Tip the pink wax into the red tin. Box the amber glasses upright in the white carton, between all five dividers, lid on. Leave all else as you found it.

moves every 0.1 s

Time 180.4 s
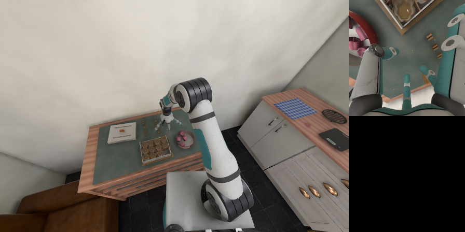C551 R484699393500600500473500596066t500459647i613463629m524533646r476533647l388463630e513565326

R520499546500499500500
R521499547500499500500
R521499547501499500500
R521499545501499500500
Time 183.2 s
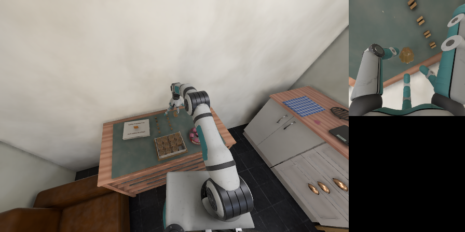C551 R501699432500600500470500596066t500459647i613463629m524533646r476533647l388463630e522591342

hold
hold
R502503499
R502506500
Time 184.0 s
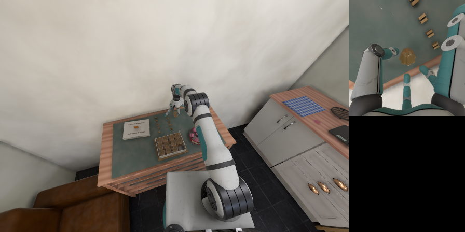C551 R502703433500600500470500596066t500459647i613463629m524533646r476533647l388463630e522594343

hold
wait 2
R499504498t500503500m499499501r501498500
R498509497t500506500m497497501r503495500
R499511497t500509500m495494501r505493500
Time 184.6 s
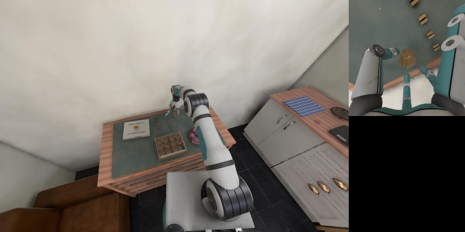C551 R501705432500600500470500596062t500461647i613463629m524533647r477532647l388463630e522595344

R501509498500500501500t500511500m494492500r507491500
R501507499t500511500m493490500r507490500
R501504499t500506499m493490499r507491499
R501501499t500506499m496495499r504495499
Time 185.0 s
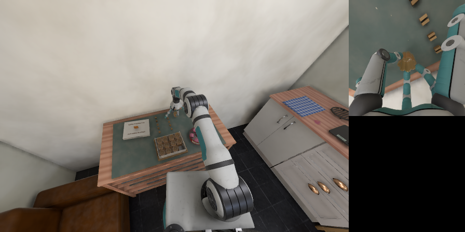C551 R501709432499600500470500596040t500472647i613463629m517523647r483523647l388463630e522598344

R501500499t500503499m499498499r502498499
R501501498t500509496i499501501m496495497r504494497l501500501
Rt500515493i496502504m493490494r508489494l504501504
R501500499t500518491i493502506m490487493r510486492l507502506
R501498499l507503506
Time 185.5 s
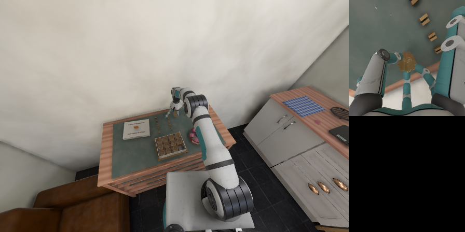C551 R501709432499600500470500596038t500474646i609465632m516522647r484522647l391464633e522598344

R501493499i494502505l506502505
R501486499i494502505l506502505
R501473499i494502505m492488494l506502504
R502464496
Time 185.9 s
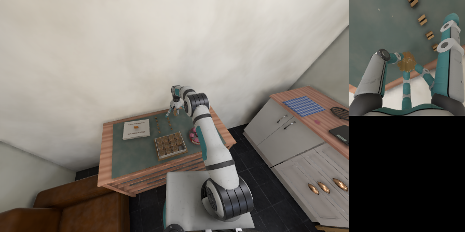C551 R501705432499600500470500596037t500474646i603466637m515522647r484522647l397467638e522594343

R503464482500499500500
R505472466l505501503
R506483456500498500500l506502503
R507493451500498500500
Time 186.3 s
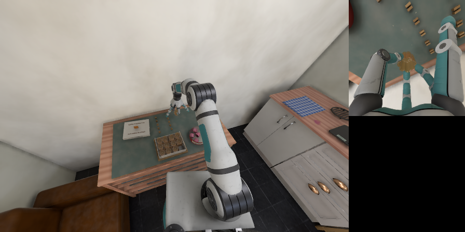C551 R502692420499600501469499595037t500474646i600467640m516522647r484522647l404469642e523574335

R507498449499498500500l504501502
R507499449499498500500l505502502
R507499449500498500500
R507499449500498500500
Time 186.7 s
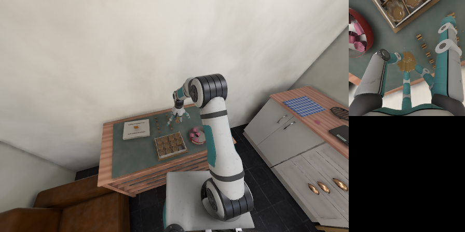C551 R505691397499600501466499594037t500474646i600468640m516522647r484522647l410471644e525559324

R507499449499498500500
R507499449499498500500
R507499449499498500500
R507499449499498500500
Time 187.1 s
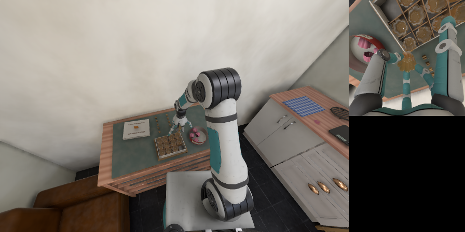C551 R507691375499600500463499593037t500474646i600468640m516522647r484522647l411471645e526549314

R508499450499498500500
R507500451500498500500
R506502454500498500500
R506505461
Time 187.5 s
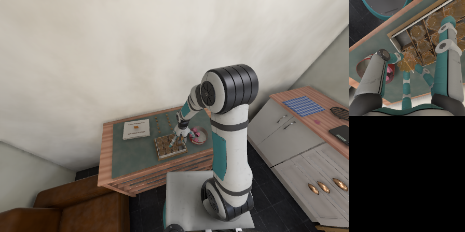C551 R510692354499600501460499592037t500474646i600468640m516522647r484522647l411471645e527542304

R504508475499499500500
R502509488
R502506495
hold
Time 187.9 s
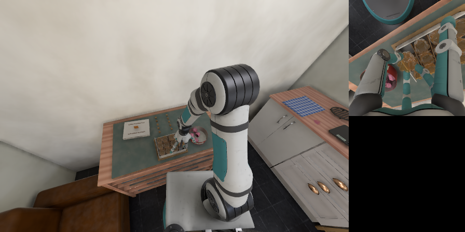C551 R510695347500600500459500591037t500474646i600468640m516522647r484522647l411471645e527542303

hold
hold
R500506499
R500515500
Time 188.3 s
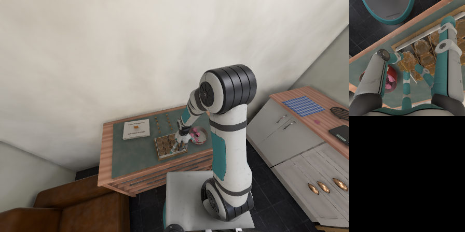C551 R510698347500600500459500591037t500474646i600468640m516522647r484522647l411471645e526543305

R501522500
R501526499
R501522499501499500500
R501514499
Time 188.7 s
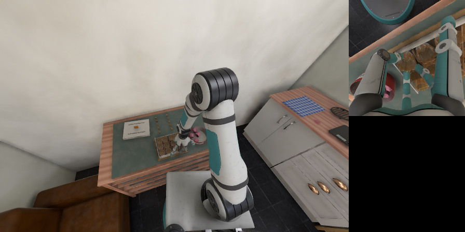C551 R510708347500600500458500591037t500474646i600468640m516522647r484522647l411471645e523549313

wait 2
R501501499
hold
Rt500512494m493491495r508491495
Rt500504499m498497499r503497499
R501502499t500499500m500501500r500501500
R501501499
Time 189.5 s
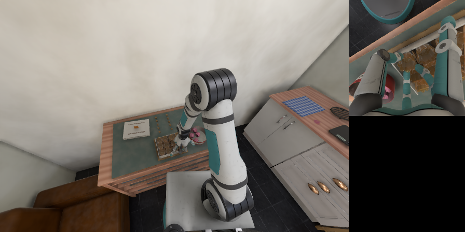C551 R510709347500600500458500591038t500474646i600468640m516523647r484522646l411471645e522550314

Rt500499500m500501500r499501500
R502500499t500500499m501501500
R502498499t500498500i501500499m502503500r497504501l498499499
R501494499t500495500i505498496m503504500r496506501l491497495
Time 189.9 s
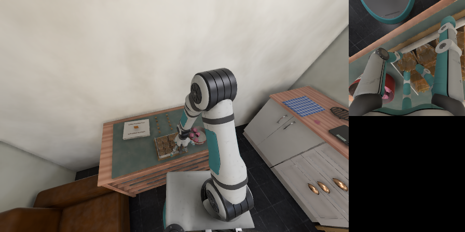C551 R511709347500600501458499591041t500471647i600468640m517524647r484522646l411471645e523550314

R499488500t500495500i508498494r495506501l487496493
R490480504500501500500t500497500i509497493r497504500l483494490
R480477509500502500500i508497493r499501500l486495491
R468483515500503500500r501499500l490496492
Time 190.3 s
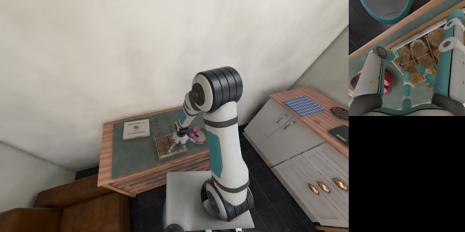C551 R506701349500600501460499592051t500467647i609465633m520527647r480528647l393465635e522546309

R459492519500503500500i504499496r501499500l494498495
R455497521500503500500m500499500
R455499521500503500500i504499496l497499497
R456499520500503501500
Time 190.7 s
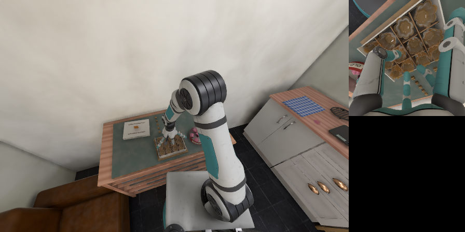C551 R489699358501600500464500593051t500467647i610465632m520527647r481527647l389464631e513551311

R456499520500503501500l499500499
R456499520500504501500
R455499520500504501500
R455499520500503501500
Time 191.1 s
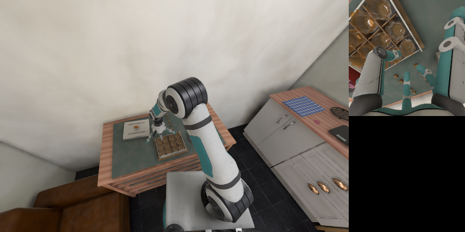C551 R466699368500600500470500595050t500467647i610464632m520526647r481527647l388463629e504558314

R455499521501503500500
R456499521501503500500
R456499520500503501500
R456499520500503501500
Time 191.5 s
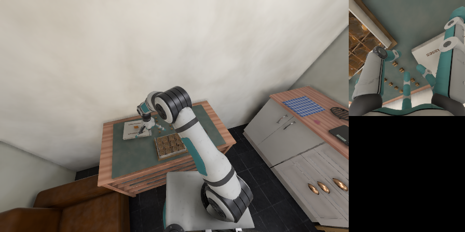C551 R446699378501600500474500597050t500467647i610464632m520526647r481527647l387463629e495570318

R455499520501503501500
R455498521501503501500
R456499520500503501500
R461501519500503501500
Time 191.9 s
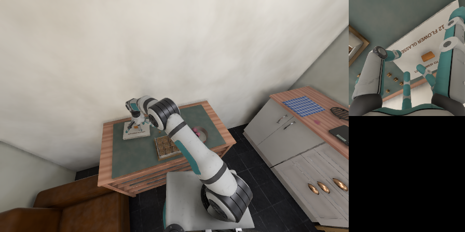C551 R426699387500600499479501598050t500467647i610464632m520526647r481527647l387463629e486587322

R466502516501503501500
R476504511
R487505506501501501500
R495503502
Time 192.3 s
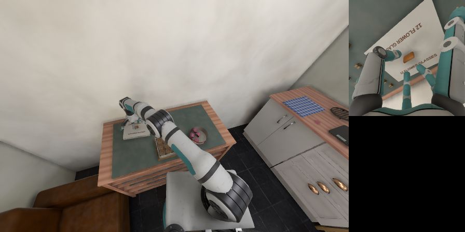C551 R415702393500600500482500598050t500467647i610464632m520526647r481527647l387463629e482604324

hold
hold
hold
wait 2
R502498498
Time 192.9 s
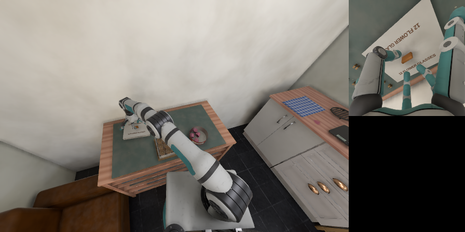C551 R414702393500600500482500598050t500467647i610464632m520526647r481527647l387463629e481604324

hold
hold
hold
R502503499t500503500i503499497m498497500r502497500
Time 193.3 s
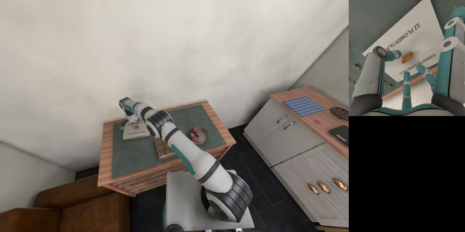C551 R414702393500600500482500598050t500467647i610464632m520526647r481527647l387463629e481604324

R503507499500501500500t500505500m496496500r503496500
R503508499t500505500m496496500r503496500
R502507499t500505500m496496500r503495500
R501507499t500505500m497495500r503495500
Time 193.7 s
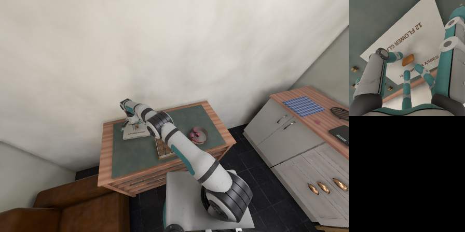C551 R415706393500600500483500599040t500472647i611464631m516522647r484523647l387463629e481606324

R501506499t500505500m497495500r503495500
R502505498t500505500m497495500r504495500
R502504498t500505500m496495500r504495500
R501503499t500505500m496495500r504495500
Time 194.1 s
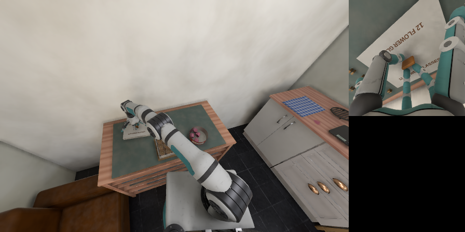C551 R415709393500600500483500599028t500477647i611464631m513518647r487518647l387463629e481608324

R501502499t500505500m496495500r504495500
Rt500505500m496495499r504495499
R502500498t500505500m496495499r504495499
Rt500505500m496495500r504495500
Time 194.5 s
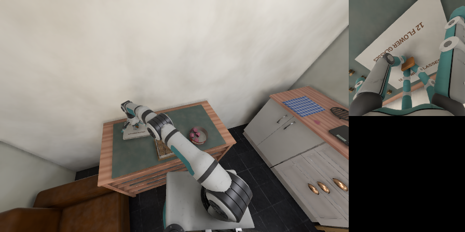C551 R415710393500600500483500599013t500484647i611464631m508511647r492512647l387463629e481609324

R501500499t500505500i502499498m497495500r503496500
R501499499t500505500m497495500r503495500
Rt500501499m495493501r505494501
R502498499t500505497m496495497r504496497
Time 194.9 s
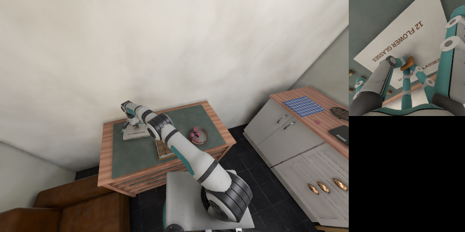C551 R415710393500600500483500599007t500487648i611464631m507508649r493509649l387463629e481610324

R502497499t500513492i499500501m492489490r508490491l504501504
R501491498t500521486i496501504m488485484r512485485l506502505
R501483498t500522485i493502506m487484484r513484485l506502505
R501470499t500521486i493503506m487483486l506502505
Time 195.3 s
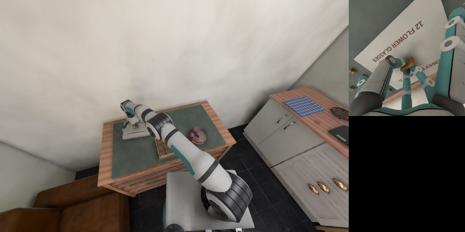C551 R415707393500600500483500599004t500489646i608465634m506507647r494507647l393465634e481607324

R504460498t500520487i494502505l506502505
R514463493i495502504l506502505
R525474486500499499500i496501503l506502504
R533483482l505502503
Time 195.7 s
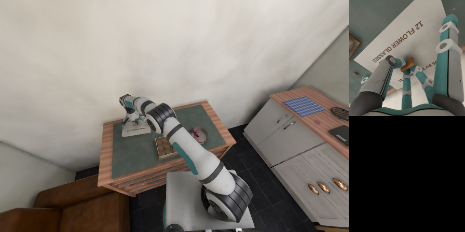C551 R420693390500600500482500598004t500489646i602467639m506507647r494508647l399467639e485589322

R540491479500498500500
R546496476499497500500m488484487l505502503
R549498474499498500500l506502503
R549499474500498500500
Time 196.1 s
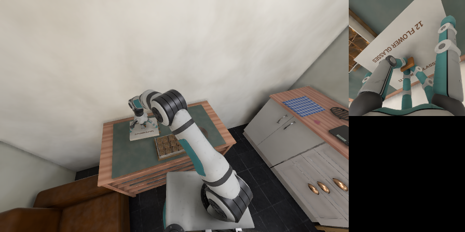C551 R436691382500600500479500598004t500489646i600467640m506507647r494508647l404469642e494569317

R549499473500498499500r512483486l504501502
R550499473499498499500l504501502
R550500474499498499500
R550500474500498500500
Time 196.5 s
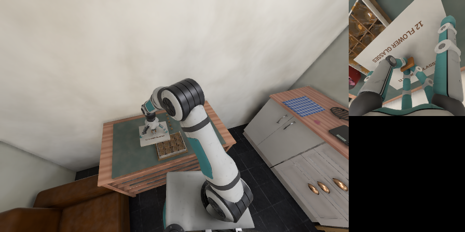C551 R458691370500600500476500597004t500489646i600467640m506507647r494508647l409470644e504556311

R549499474500497500500
R548499474
R545500476500498499500
R538502480500498499500
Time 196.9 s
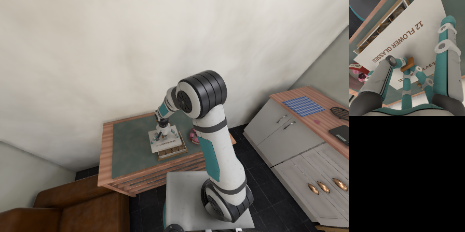C551 R481691358500600501472499596004t500489646i600467640m506508647r494508647l410471645e514547306

R526505486
R515506492
hold
R502500498
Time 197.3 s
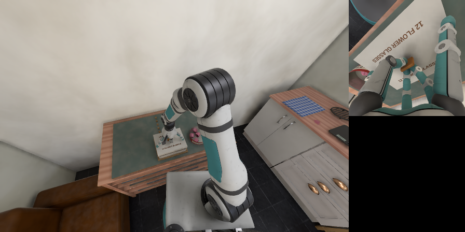C551 R488693354500600500472500596004t500489646i600467640m506508647r494508647l410471645e516546305

Rt500521486m488485488
hold
R501500500
R501505500
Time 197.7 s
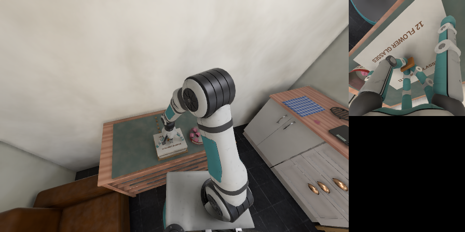C551 R488694354500600500472500596004t500490646i600467640m506508647r494508647l410471645e516546305

R501510500
R501511500
R502511499
R502511499500500501500
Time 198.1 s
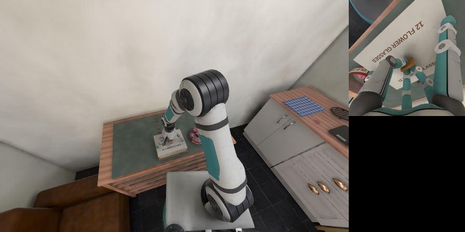C551 R488699355500600500472500596004t500490646i600467640m506508647r494508647l410471645e515549308

R501511499
R501509499
R501507499
R501504499
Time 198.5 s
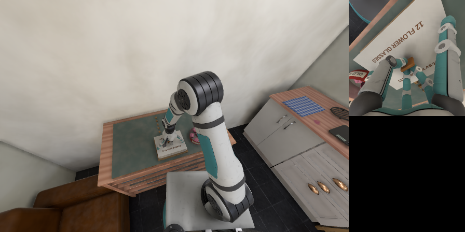C551 R488703355500600500472500596004t500490646i600467640m506508647r494508647l411471645e513551311

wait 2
Rt500514491m492490493r509488491
R501502499t500503498m498498498r502497498
Rt500499500m500501500r500501500
R501501499
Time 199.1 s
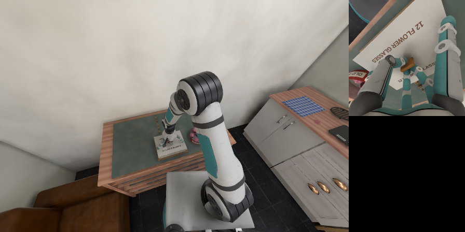C551 R488703355500600500472500596007t500488646i600467640m507509648r493509648l411471645e513551312

Rt500499500m500501500r500501500
R501498499m500500499r500500499
R501492498t500497499m502502499r498502499
R501484498t500492499i505498496m505507499r496506499l490497495
